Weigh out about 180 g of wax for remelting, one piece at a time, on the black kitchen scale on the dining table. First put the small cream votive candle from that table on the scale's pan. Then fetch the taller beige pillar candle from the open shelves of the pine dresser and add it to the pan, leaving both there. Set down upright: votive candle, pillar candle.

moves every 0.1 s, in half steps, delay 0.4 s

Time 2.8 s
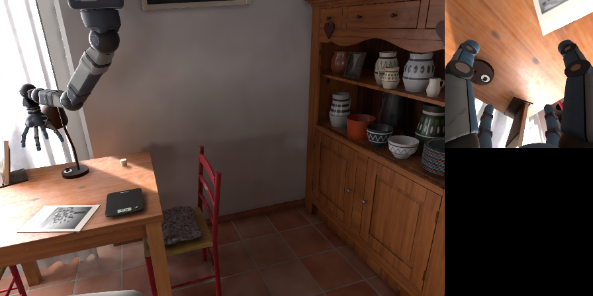C521 R276627618500600500404500473150t500414647i586500647m500586647r414500647e337572591

hold
B501498502
B503492507
B507484514
B510475521
B513468528
B517461535
B520455540
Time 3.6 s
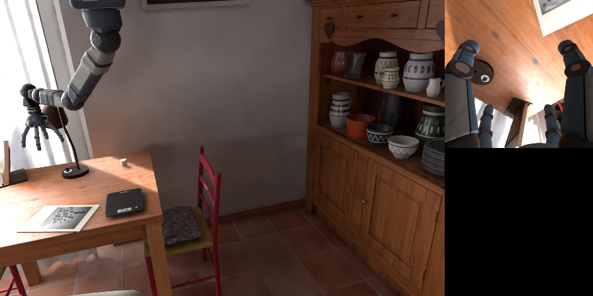C521 R278627618500600500404500471150t500414647i586500647m500586647r414500647e339572592

B522449545
B524445549
B527441552
B528439555
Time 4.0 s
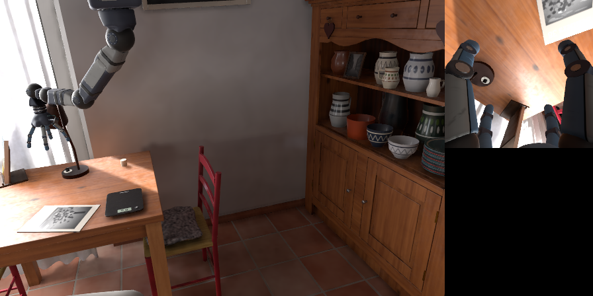C521 R287627618500600500408500462150t500414647i586500647m500586647r414500647e351572598

B529437557
B529436557
B529436556
B528438555
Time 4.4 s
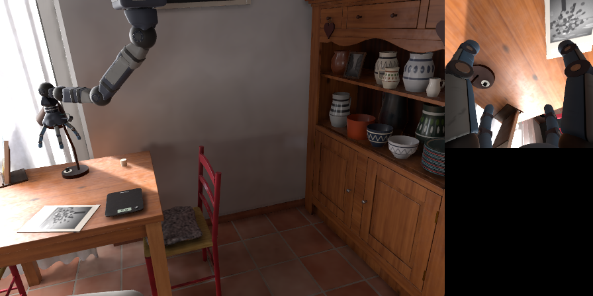C521 R301627619500600500415500448150t500414647i586500647m500586647r414500647e367572610

B527441554
B526444551
B524448547
B521452542
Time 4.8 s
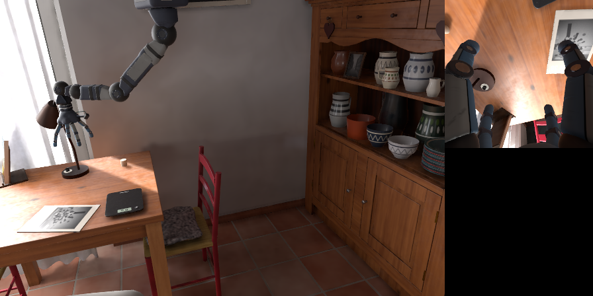C521 R316627623500600500425500434150t500414647i586500647m500586647r414500647e383572625

B518458537
B515465531
B511473525
B508480518
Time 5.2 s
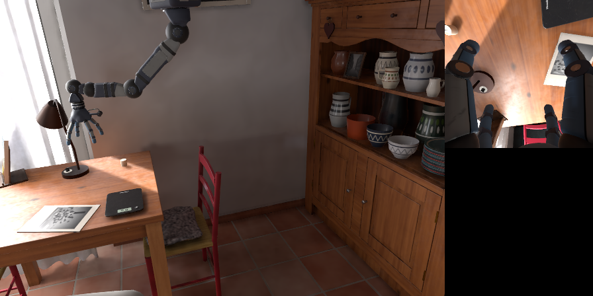C521 R328627628500600500435500424150t500414647i586500647m500586647r414500647e393572640

B505488511
hold
hold
hold
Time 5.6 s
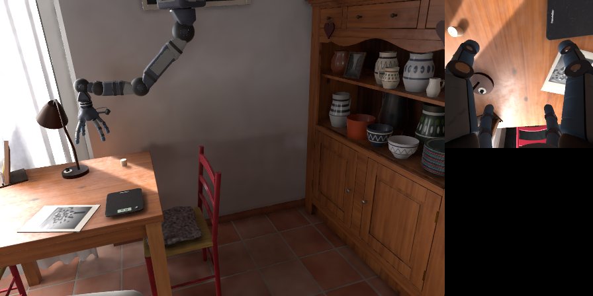C521 R334627632500600500442500419150t500414647i586500647m500586647r414500647e398572649

hold
R501500502500502500500
R499500509500514500500t500504500i496500500m500496500r504500500
R498500520500530500500t500507500i493500500m500493500r507500500
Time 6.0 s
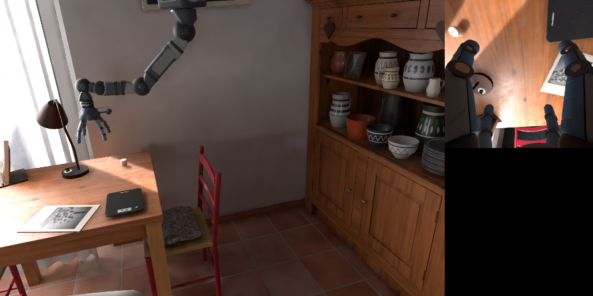C521 R334627632500600500442500418150t500414647i586500647m500586647r414500647e398572649

R495498530499546503500t500510500i490500500m500490500r510500500
R497496538499558503500t500510500i490500500m500490500r510500500
R495496545499568503500t500509500i489500500m500489500r511500500
R496496547497574503500t500507500i489500500m500489500r511500500
R498496551497576503500t500505500i489500500m500489500r511500500
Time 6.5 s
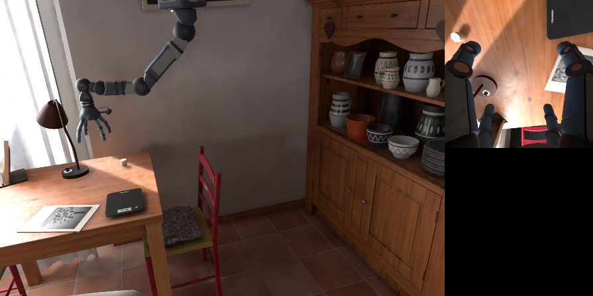C521 R334627635500600500430500428145t500419647i580500647m500580647r420500647e399573651

R499496550497576503500t500505500i489500500m500489500r511500500
R499494550497576503500t500506500i489500500m500489500r511500500
R501494549497576503500t500507500i489500500m500489500r511500500
R502494551497578503500t500508500i489500500m500489500r511500500
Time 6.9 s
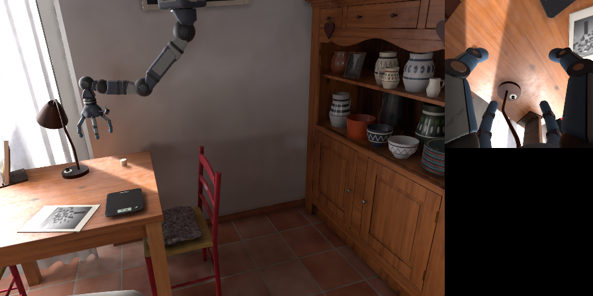C521 R333626645497600499404497473121t500430647i567500647m500567647r433500647e400575657

R506496550496578502500t500509500i489500500m500489500r511500500
R506496550494576502500t500509500i488500500m500488500r512500500
R505494548495576504500t500509500i488500500m500488500r512500500
R509494548495576504500t500509500i488500500m500488500r512500500
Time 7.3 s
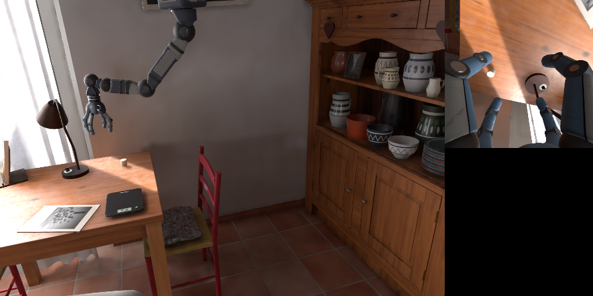C521 R333624656494600499405494530101t500438647i555500647m500555647r445500647e402577662

R511494547495578504500t500510500i494500500m500494500r506500500
R511494547493578505500t500510500i494500500m500494500r506500500
R511494547493576503500t500511500
R513494547493576503500t500502499i498500499m500498499r502500499
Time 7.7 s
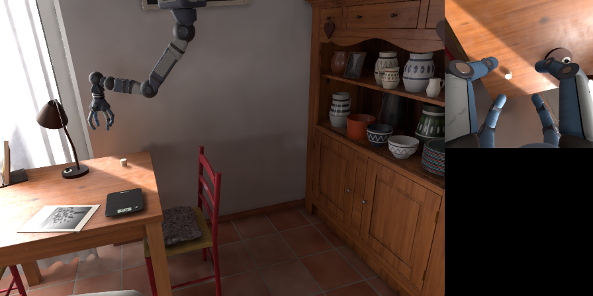C521 R335623666491600500437494577077t500449647i542500647m500542647r458500647e405579666

R515494546493576505500t500507498i488500497m500488497r512500497
R517494545493576505500t500502500i499500500m500499500r501500500
R517494545492578506500t500504500
R517492545492578506500t500500501i503500501m500502501r497500501
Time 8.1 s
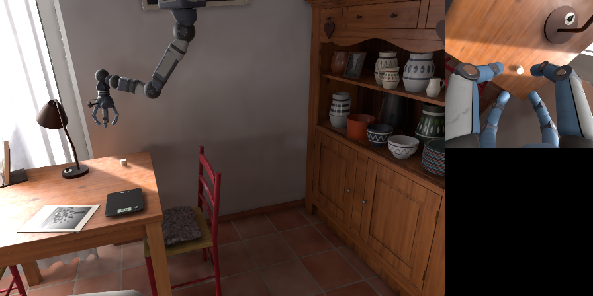C521 R337622677488599501490498600058t500461647i535500647m500535647r465500647e408581671

R521494543491574504500t500502500i503500500m500503500r497500500
R518494538493566503500t500502500
R515496531493556505500i501500500r499500500
R511496521495542504500
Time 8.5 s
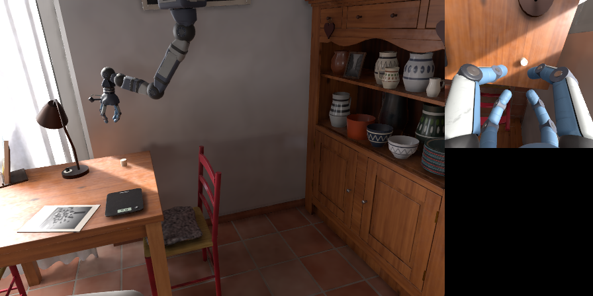C521 R341620687485599502547505588052t500464646i532500647m500532647r468500647e412583674

R508498514496528502500
R503500507
R502500504500504500500
hold
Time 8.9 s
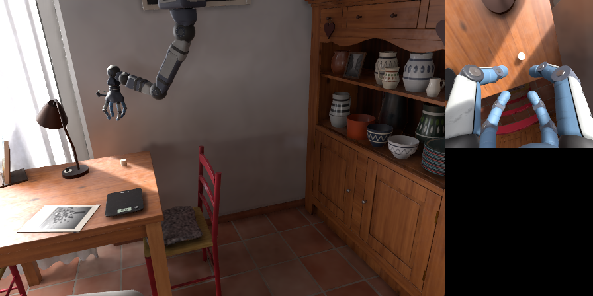C521 R345619694483598504581512557052t500466646i534500646m500534646r466500646e414585676

hold
hold
R499504498
R499514498e500514500
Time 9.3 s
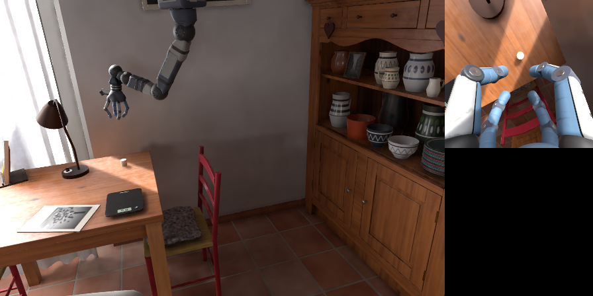C521 R345619696483598504586512549052t500466646i534500647m500534646r466500647e415585677

R502526499e500528500
R502534499e500538500
R500540500e500540500
R498548501e502542499
R500552500e504542498
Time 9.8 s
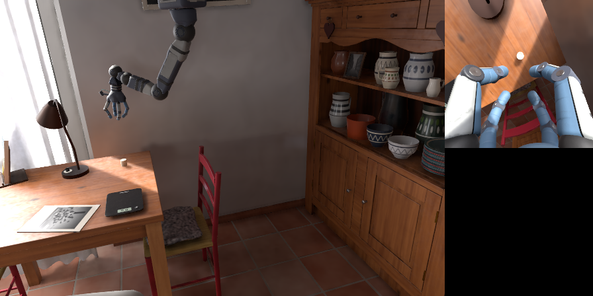C521 R345621696483598505586512550052t500466646i534500647m500534646r466500647e415588677

R500546500e502542499
R500540500e500542500
R500540500e500542500
R500542500e500542500
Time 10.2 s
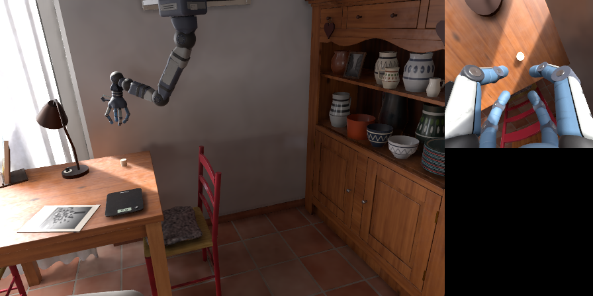C521 R345631696483598505586512550052t500466646i534500647m500534646r466500647e415597677

R500542500e500542500
R500540500e500542500
R500540500e500542500
R500540500e498542501
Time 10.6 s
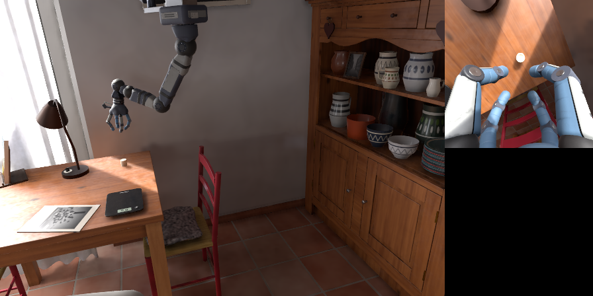C521 R345640696483598505586512550052t500466646i534500647m500534646r466500647e415606677

R500540500e500542500
R500542500e500542500
R500542500e500542500
R500542500e500542500
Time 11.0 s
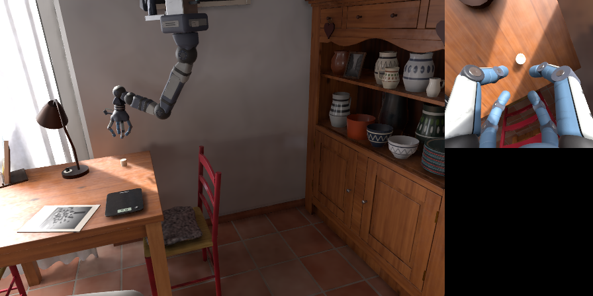C521 R345650696483598505586512550052t500466646i534500647m500534646r466500647e415615677

R500542500e500542500
R500544500e500542500
R500542500e500542500
R500540500e500542500
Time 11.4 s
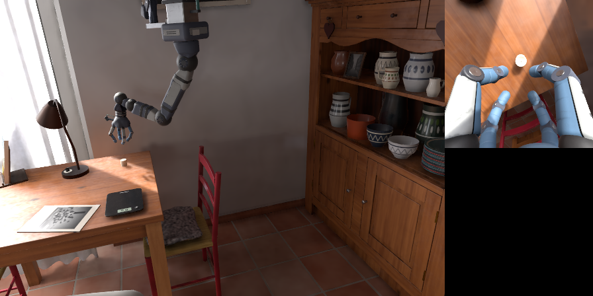C521 R345659696483598505586512550052t500466646i534500647m500534646r466500647e415624677

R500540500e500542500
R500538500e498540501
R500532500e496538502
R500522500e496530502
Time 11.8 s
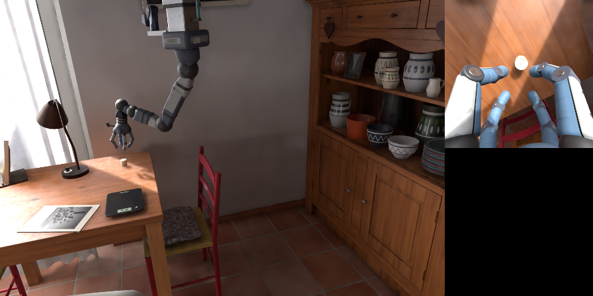C521 R345668696483598505586512550052t500466646i534500647m500534646r466500647e415634677

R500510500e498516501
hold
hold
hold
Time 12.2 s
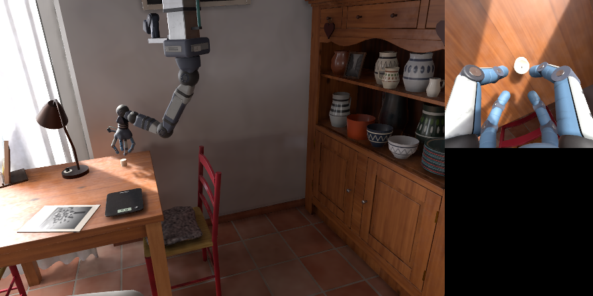C521 R345676696483598505586512550052t500466646i534500647m500534646r466500647e415642677

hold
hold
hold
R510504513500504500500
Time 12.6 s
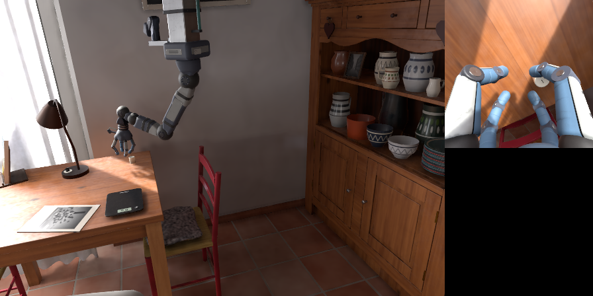C521 R345676696483598505586512550052t500466646i534500647m500534646r466500647e415642677

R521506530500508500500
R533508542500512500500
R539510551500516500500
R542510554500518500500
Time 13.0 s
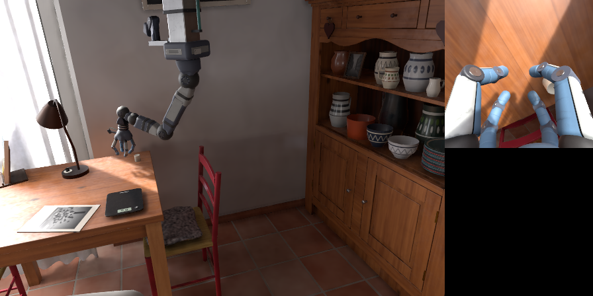C521 R345676696483598505586512549052t500466646i534500647m500534646r466500647e415642677

R540514553500516500500
R530530540502512499500
R520546526502508499500
R509550511
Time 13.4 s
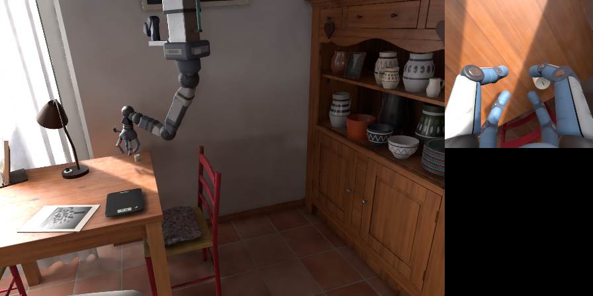C521 R353678706483598506591513540052t500466646i534500647m500534646r466500647e421645680

R503542503
R500528500
R500520500
hold
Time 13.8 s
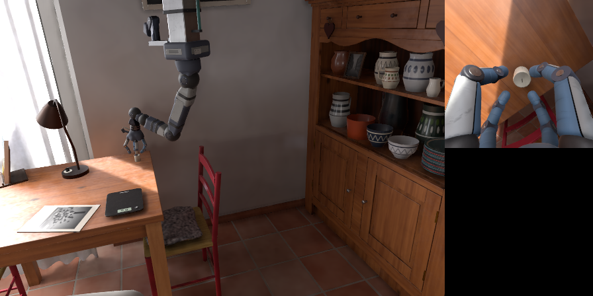C521 R359685713484598508594512533052t500466646i534500647m500534646r466500647e425647681

hold
R500500500
hold
Rt500501500i498500500m500499500r502500500
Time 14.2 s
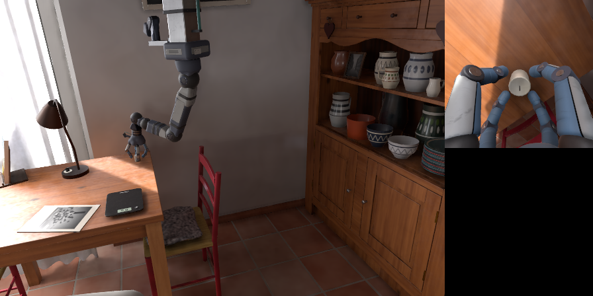C521 R359691714484598508594512533052t500466646i534500647m500534646r466500647e427647680

R500504500t500505500i495500500m500496500r505500500
R503506501
Rt500505500i495500500m500496500r505500500
Rt500505500i495500500m500495500r505500500
Rt500505500i495500500r505500500
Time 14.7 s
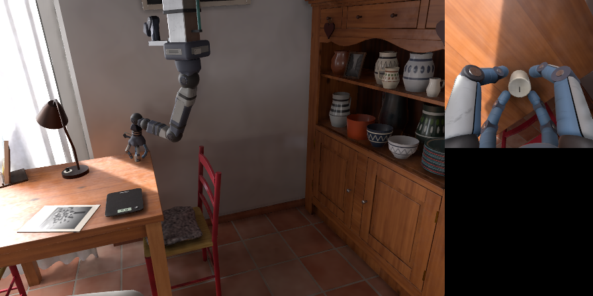C521 R359692714484598508594512533050t500467646i532500647m500533646r468500647e427647680

Rt500505500i495500500m500495500r505500500
Rt500505500i495500500m500495500r505500500
Rt500502500i499500500r505500500
Ri498500499m500499499r502500499
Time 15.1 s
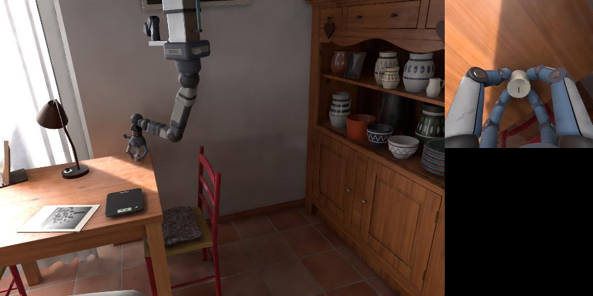C521 R359692714484598508594512533038t500474646i526500647m500528646r474500647e427648680

R500502500t500506497i491500496m500492497r509500496
Rt500511495i483500493m500486494r515500493
R500498500t500512494i482500492m500484493r517500492
R500486500t500511495
R499470498
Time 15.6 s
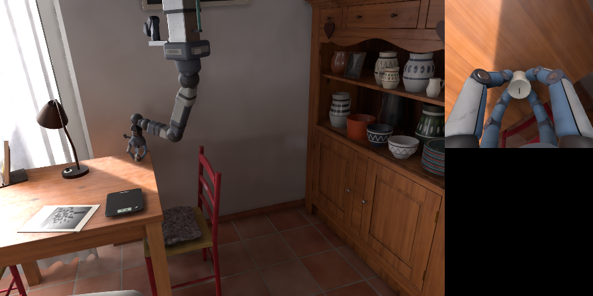C521 R359692714484598508594512533033t500476647i525500647m500525646r476500647e427648680

R497452488i483499492m500484493r517499492
R493442473
R488458446500488500500t500511495i481499491m500482492r518499491
R483480425499476498500t500512495r519500491
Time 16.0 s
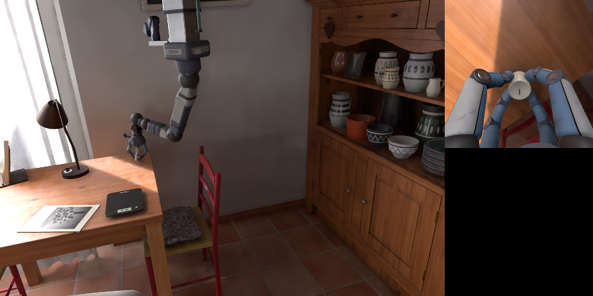C521 R359689713484598508594512533031t500478646i523501646m500524646r477500646e427647680

R482496410499474498500
R478498403500474500500
R480500400498474501500
R480500400498474501500
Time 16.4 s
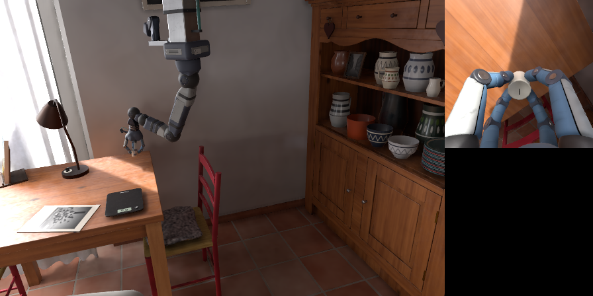C521 R357680703484598507590512541030t500478646i523500646m500524646r477500646e424647677

R478500401500474500500
R478500401499476498500
R478500401497476499500
R478500401498474501500
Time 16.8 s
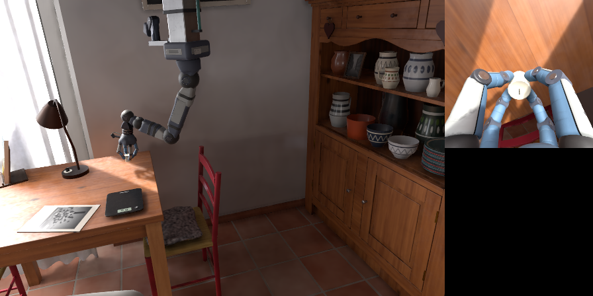C521 R352680681483598504581512558030t500478646i523500646m500524646r477500646e423647670

R483500399498474501500
R488498401498474501500
R504498401498474501500
R519500401498474501500
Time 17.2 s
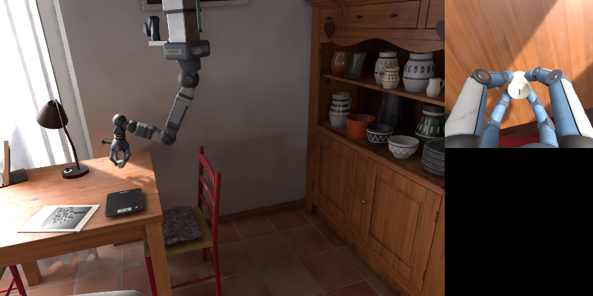C521 R347680659483599500568512572030t500478646i523500646m500524646r477500646e419645663

R530500402500474500500
R534500405500472500500
R534500405497472499500
R534500405497474499500
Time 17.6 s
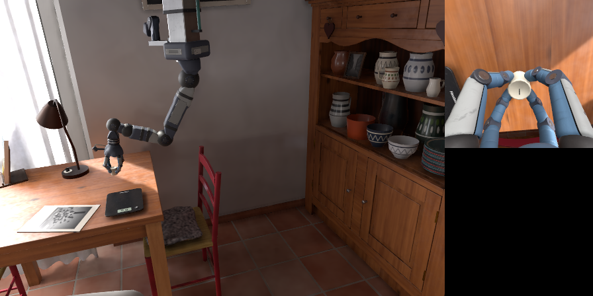C521 R347680637483598497553512584030t500478646i523500646m500524646r477500646e418644655

R533498404500474500500
R533498404500472500500
R533500404498472501500
R533500408497474499500
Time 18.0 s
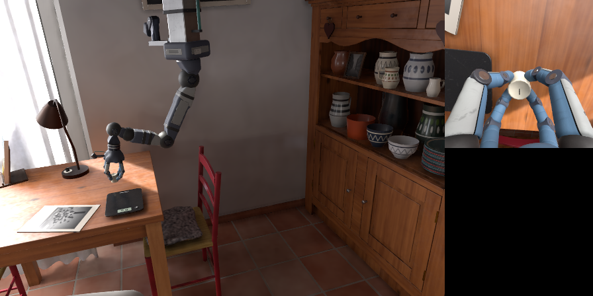C521 R355680616484599493535512593030t500478646i523500646m500524646r477500646e420644648

R528504423499476498500
R519510442500480500500
R512522462
R508530477
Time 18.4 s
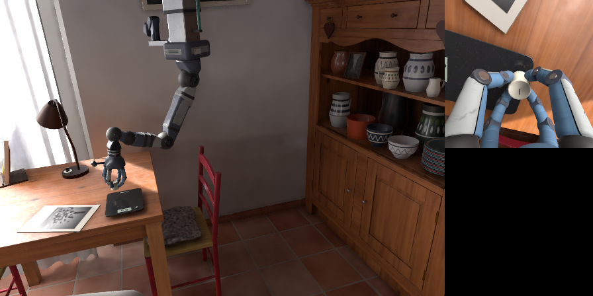C521 R362680595486599490515512598030t500478646i523500646m500524646r477500646e421642639

R505528491
R502520499
R500514500
R498508501
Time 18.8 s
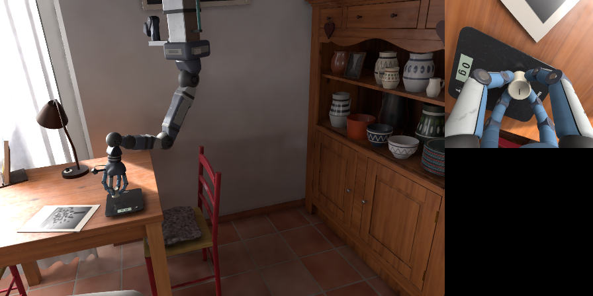C521 R365684586487599489506512599030t500478646i523500646m500524646r477500646e422640635

R500504500498498501500
hold
R500500500500500500500
Rr518499492
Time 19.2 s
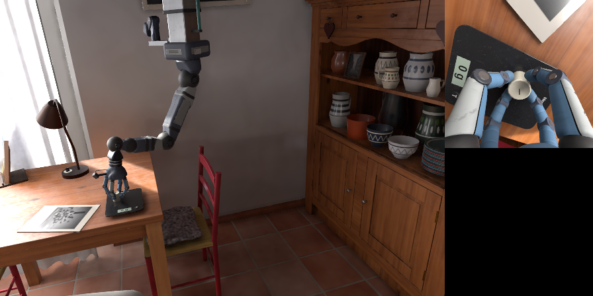C521 R365688586487599489506512599030t500478646i523500646m500524646r477500646e422641636

hold
Rt500509496i486500494m500486494r514499494
Rt500503498i495500498m500495498r505500498
Rt500499500i501500500m500501500r500501500
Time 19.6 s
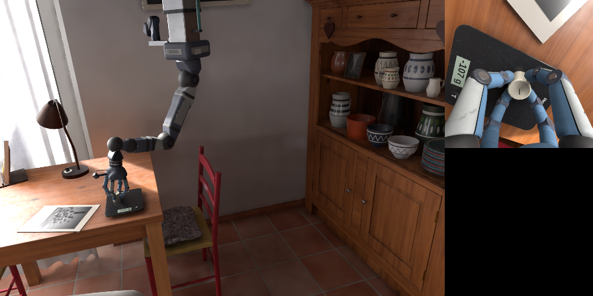C521 R365688586487598489506512599030t500478646i523500646m500524646r477500646e422641636

Rr499500500
Rm500501500
Rt500499500i500500499m500501500r499500500
Rt500497500i503500500m500503500r497500500
